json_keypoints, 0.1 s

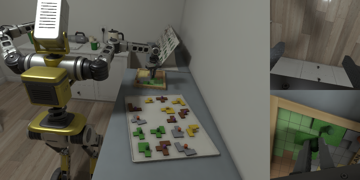R 400 -519 78, 0 0 -100, -47 88 0, 14. L 469 254 195, 0 0 -100, 0 100 0, 110. Base. Camera -693 -462 644, 84 5 -54, 9 -99 4
{"right": {"points": [399.9, -518.5, 197.8, 407.8, -534.0, 77.8, 391.4, -503.7, 77.7]}, "left": {"points": [469.2, 253.7, 314.6, 469.3, 318.7, 194.6, 469.3, 188.7, 194.6]}, "base": [0.0, 0.0, 0.000]}

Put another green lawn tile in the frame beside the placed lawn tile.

{"right": {"points": [402.2, -518.5, 185.8, 407.5, -528.2, 65.8, 397.9, -510.0, 65.7]}, "left": {"points": [469.1, 253.8, 314.6, 469.2, 318.7, 194.6, 469.2, 188.7, 194.6]}, "base": [-0.1, 0.0, 0.000]}
